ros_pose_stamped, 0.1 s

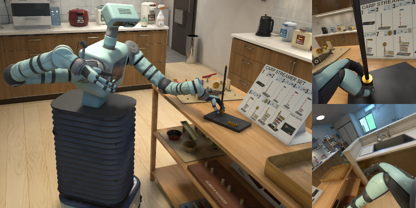R 296 -479 342, 72 57 -39, 53 -82 -21, 81, tips 13 -10 103, 18 89 104, 3 90 105. L 676 85 40, 55 -23 -80, -38 -93 0, 31, tips 13 -18 104, 20 -62 105, 6 -61 105. Base. Camera 747 -1523 732, -24 89 -39, 96 27 3
right_pose: {position: {x: 0.2959, y: -0.4787, z: 0.3425}, orientation: {x: -0.816, y: -0.179, z: -0.496, w: 0.238}}
right_gripper: {position: 0.0806}
right_thumb: {thumb_x: 0.0126, thumb_y: -0.0103, thumb_z: 0.1033}
right_index: {index_x: 0.0178, index_y: 0.0890, index_z: 0.1043}
right_middle: {middle_x: 0.0034, middle_y: 0.0896, middle_z: 0.1053}
left_pose: {position: {x: 0.6758, y: 0.0851, z: 0.0403}, orientation: {x: 0.932, y: -0.182, z: 0.308, w: 0.061}}
left_gripper: {position: 0.0306}
left_thumb: {thumb_x: 0.0132, thumb_y: -0.0179, thumb_z: 0.1042}
left_index: {index_x: 0.0203, index_y: -0.0616, index_z: 0.1053}
left_middle: {middle_x: 0.0058, middle_y: -0.0607, middle_z: 0.1048}
base: {forward: 0.0000, left: 0.0000, turn_left: 0.000}

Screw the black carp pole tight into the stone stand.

right_pose: {position: {x: 0.2960, y: -0.4783, z: 0.3426}, orientation: {x: -0.816, y: -0.179, z: -0.496, w: 0.238}}
left_pose: {position: {x: 0.6758, y: 0.0851, z: 0.0398}, orientation: {x: 0.933, y: -0.182, z: 0.306, w: 0.060}}
left_gripper: {position: 0.0304}
left_thumb: {thumb_x: 0.0130, thumb_y: -0.0181, thumb_z: 0.1042}
left_index: {index_x: 0.0203, index_y: -0.0606, index_z: 0.1053}
left_middle: {middle_x: 0.0057, middle_y: -0.0604, middle_z: 0.1047}
base: {forward: -0.0001, left: -0.0001, turn_left: 0.000}
